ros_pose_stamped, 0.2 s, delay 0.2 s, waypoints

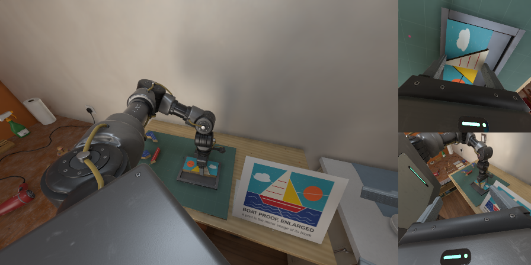R 324 -60 1398, -9 91 -41, 100 9 0, 110. L 435 370 987, 4 2 -100, -84 -53 -4, 82. Base. Camera 108 61 1629, 51 54 -67, 73 -69 0
right_pose: {position: {x: 0.3241, y: -0.0599, z: 1.3983}, orientation: {x: -0.566, y: -0.621, z: -0.364, w: 0.402}}
right_gripper: {position: 0.1100}
left_pose: {position: {x: 0.4348, y: 0.3699, z: 0.9867}, orientation: {x: -0.876, y: 0.482, z: -0.011, w: 0.017}}
left_gripper: {position: 0.0820}
base: {forward: 0.0000, left: 0.0000, turn_left: 0.000}

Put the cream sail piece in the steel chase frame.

right_pose: {position: {x: 0.3240, y: -0.0601, z: 1.3983}, orientation: {x: -0.566, y: -0.621, z: -0.364, w: 0.402}}
left_pose: {position: {x: 0.4370, y: 0.3724, z: 0.9853}, orientation: {x: -0.876, y: 0.482, z: -0.015, w: 0.022}}
left_gripper: {position: 0.0720}
base: {forward: 0.0002, left: 0.0000, turn_left: 0.000}
